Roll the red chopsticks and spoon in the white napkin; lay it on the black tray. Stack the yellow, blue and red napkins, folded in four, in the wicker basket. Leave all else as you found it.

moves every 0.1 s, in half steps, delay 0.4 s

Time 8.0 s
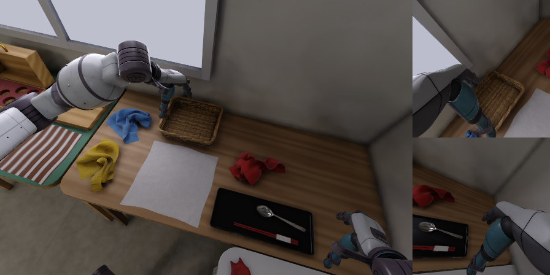C554 R603647273501600500563499578119t521486652i530630654m506630655e570606139 L483637389500600500438500421119t522514652i530370654m506370654e364635368

hold
B496498503
B485495511
B470489521
B456484529
B448481535
B446480537
B449481535
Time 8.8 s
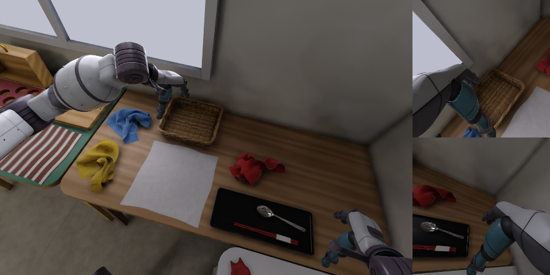C554 R601648274500600500561500579119t521486652i530630654m506630655e570606138 L479638387500600499440499420119t522514652i530370654m506370654e362635365

B458484529
B470488521
B485494511
hold
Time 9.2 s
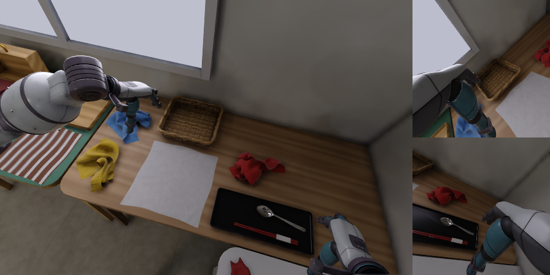C554 R586647269501600500553499585119t521486652i530630654m506630655e570606133 L454637369501600500448500414119t522514652i530370654m506370654e341635339

hold
hold
hold
hold
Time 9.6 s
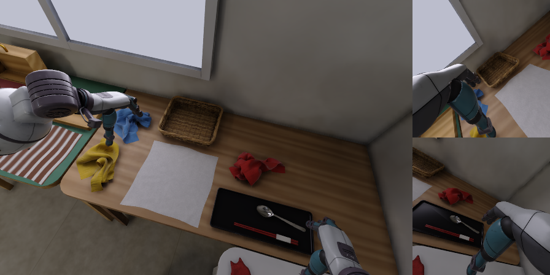C554 R580647266501600501548499588119t521486652i530630654m506630655e571606129 L442636359501600500453501412119t522514652i530370654m506370654e329636319

hold
hold
hold
hold
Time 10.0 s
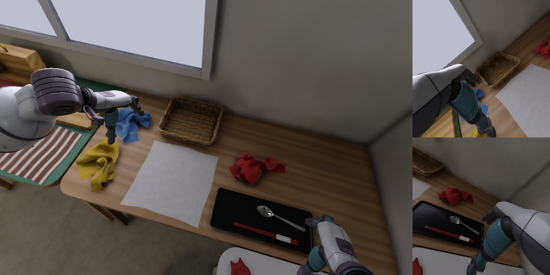C554 R580647268501600500548499588119t521486652i530630654m506630655e571606130 L443637361500600500453500412119t522514652i530370654m506370654e329635320

hold
E502496
E510478
E521454
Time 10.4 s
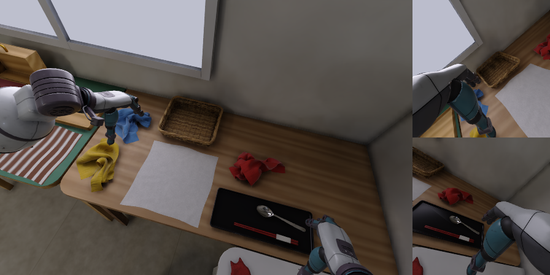C554 R580648267501600500548499588119t521486652i530630654m506630655e571606129 L443637361500600500453500412119t522514652i530370654m506370654e329635320

E528437
E526441
hold
hold
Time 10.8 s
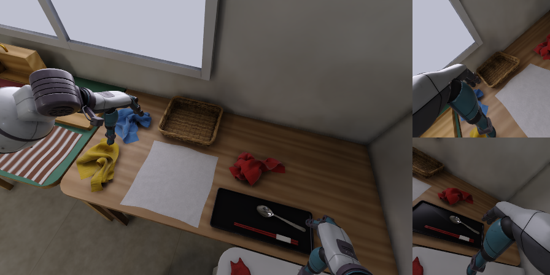C554 R580647267501600500548499588119t521486652i530630654m506630655e571606129 L443637361500600500453500412119t522514652i530370654m506370654e329635320

hold
hold
hold
hold
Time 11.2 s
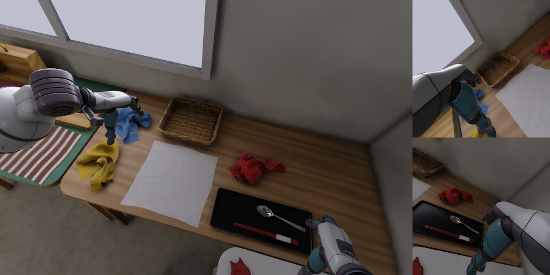C554 R580647267501600500548499588119t521486652i530630654m506630655e571606129 L443637361500600500453500412119t522514652i530370654m506370654e329635320

hold
Rm500499500
Ri498500500m500485501
Ri495500500m500447484
Ri493500499m502430455
Ri494500499m503445446
Rm502476459
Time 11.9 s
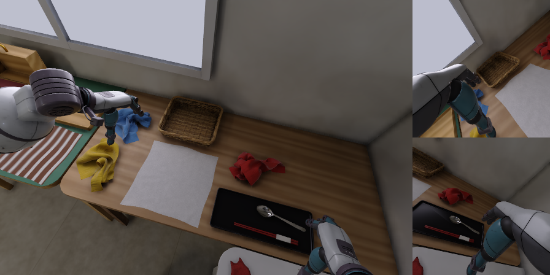C554 R580647267501600500548499588119t521486652i530630654m506630655e571606129 L443637361500600500453500412119t522514652i530370654m506370654e329635320

hold
Rm500498492
Rm500500495
R500502504t500502501i499490502
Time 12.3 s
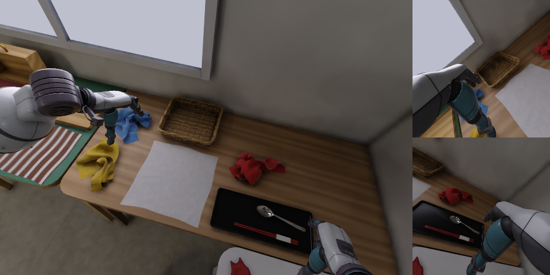C554 R580647267501600500548499588086t521486652i523629653m508557607e571606129 L443637361500600500453500412119t522514652i530370654m506370654e329635320

R500504519t500506501i499487502
R500506531t500509501i500485501
R500508535t500511501i500488500
R499508533t500511501i500489500
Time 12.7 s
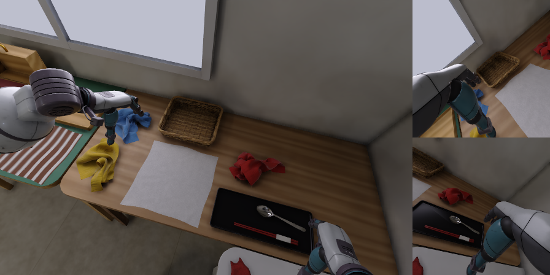C554 R580647267501600500548499588085t521486652i522629653m508554594e571606129 L443637361500600500453500412119t522514652i530370654m506370654e329635320

R499512533i500490496
R499512533t500504499i501489491
R499514536t500506499i502490486
R500518535t500509500i503491485
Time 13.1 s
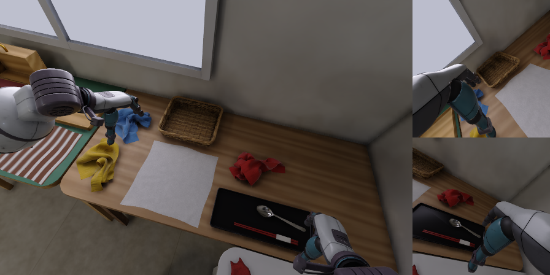C554 R580649273500600500548500587065t522497655i521611654m508554594e571614136 L443637361500600500453500412119t522514652i530370654m506370654e329635320

R500520535t500509498i503491490
R499522533500498500500t500509493i502491495
R498522532t502511486i501492499
R499524529500500500500t502511482i500497500
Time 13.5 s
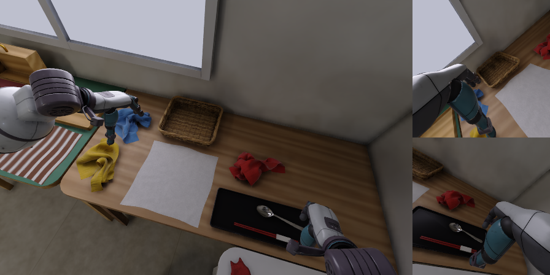C554 R581652280500600500549500587049t522505654i523596643m508554594e570622144 L443637361500600500453500412119t522514652i530370654m506370654e329635320

R498524527t502510486i500498500
R499524524t500509493i500499500
R497528523t500504500i500498499
R498530520t500503501i501492497m501500497
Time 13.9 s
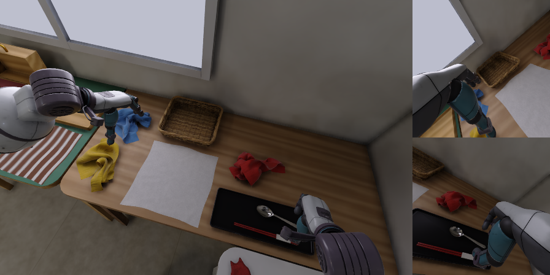C554 R580657287500600500548500588030t523519644i526585635m508554594e570628152 L443637361500600500453500412119t522514652i530370654m506370654e329635320

R497530518t500496499i500499500m500500499
R501532516t500500498i500501501
R499532514t500503499
R497534511m500500501
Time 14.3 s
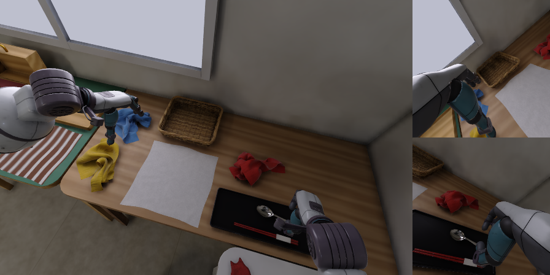C554 R580662292500600500548500588020t524528635i526584635m508554593e568633157 L443637361500600500453500412119t522514652i530370654m506370654e329635320

R499532510
R498532508t500502500i500501500
R498530508
R497526507
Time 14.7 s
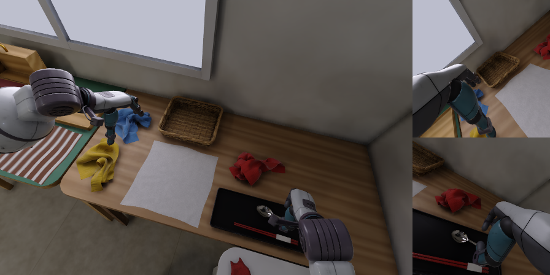C554 R580669296500600500548500588019t524530634i526583635m508554592e566637160 L443637361500600500453500412119t522514652i530370654m506370654e329635320

hold
hold
hold
hold
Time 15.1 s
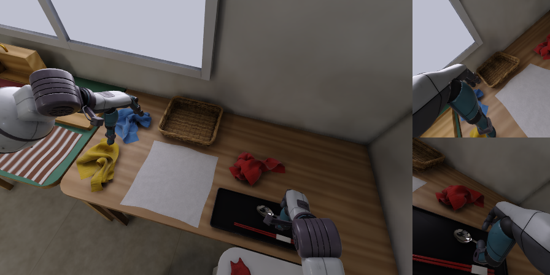C554 R580675297500600500548500588017t524532634i526584635m508554593e565640161 L443637361500600500453500412119t522514652i530370654m506370654e329635320

R502514499500498500500
R504528500500496500500
R506538499500496500500
R506538499500496500500
R505536497500496500500
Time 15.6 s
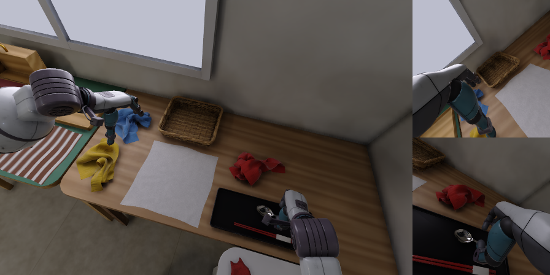C554 R579676298500600500548500588017t524532634i526584635m508554593e564641161 L443637361500600500453500412119t522514652i530370654m506370654e329635320

R505530497500496500500
R502520499
hold
hold
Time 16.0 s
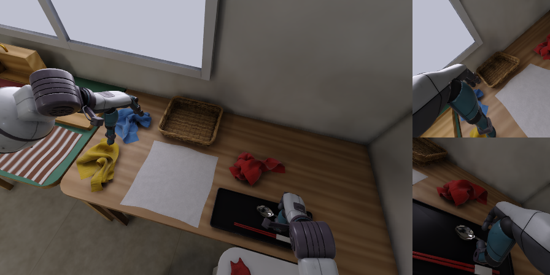C554 R581683297500600500546500589017t524532634i526584635m508554593e563642160 L443637361500600500453500412119t522514652i530370654m506370654e329635320

hold
R500500500
R500504500
R500506500
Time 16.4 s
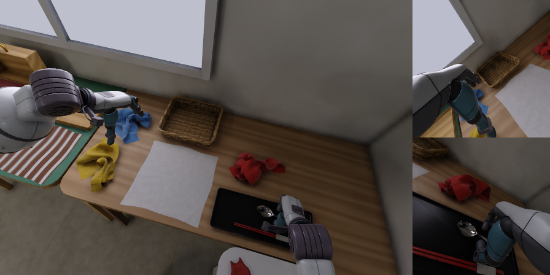C554 R581687297500600500544500590017t524532634i526584635m508554593e563644160 L443637361500600500453500412119t522514652i530370654m506370654e329635320

R500508500
R500508500
R500508500
R500506500
R500506500
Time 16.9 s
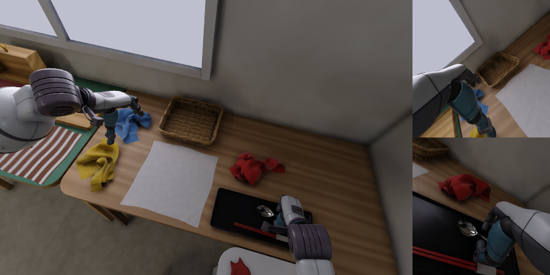C554 R581688297500600500544500590017t524532634i526584635m508554593e563644160 L443637361500600500453500412119t522514652i530370654m506370654e329635320

R500508500e502496496
R500508500
R502506499
R500508500
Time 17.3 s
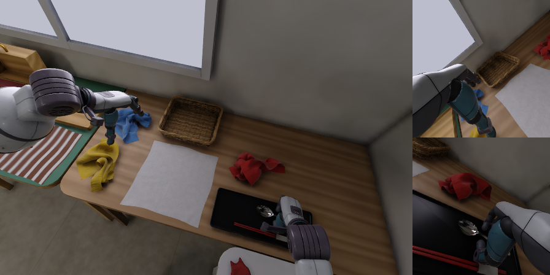C554 R581690297500600500544500590017t524532634i526584635m508554593e562644159 L443637361500600500453500412119t522514652i530370654m506370654e329635320

R500508500
R500508500
R500508500
R500500500
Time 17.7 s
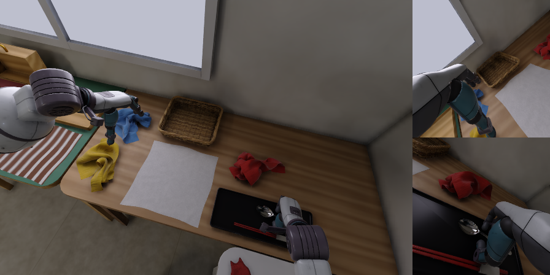C554 R581691297500600500544500590017t524532634i526584635m508554593e562644159 L443637361500600500453500412119t522514652i530370654m506370654e329635320

hold
hold
hold
hold
